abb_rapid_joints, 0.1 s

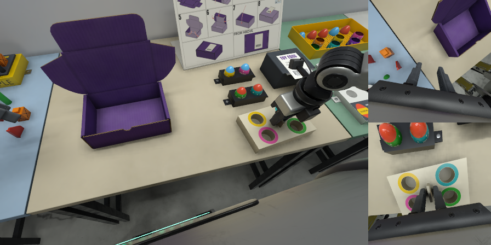R joints 62 92 -90 129 66 -62 41, 301 -364 45, 14 0 -99, 4 -100 0, 20. L joints 92 70 -98 103 104 -68 -20, 447 286 151, 12 -35 -93, -77 -63 14, 40. Torso joints 417. Base. Head -17 57. Camera 107 -21 476, 52 -16 -84, -30 -96 0
T_ROB_R: MoveAbsJ [62.1,92.1,-90.2,128.9,66.4,-61.8,40.6], vmax, fine, tool0;
T_ROB_R: g_MoveTo 19.7;
T_ROB_L: MoveAbsJ [92.5,70.0,-97.9,102.6,104.0,-68.0,-20.1], vmax, fine, tool0;
T_ROB_L: g_MoveTo 40.1;
Set_torso [417.0];
Set_base [0.0,0.0,0.0];
Set_head [-17.2,57.3];

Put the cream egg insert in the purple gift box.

T_ROB_R: g_MoveTo 15.8;
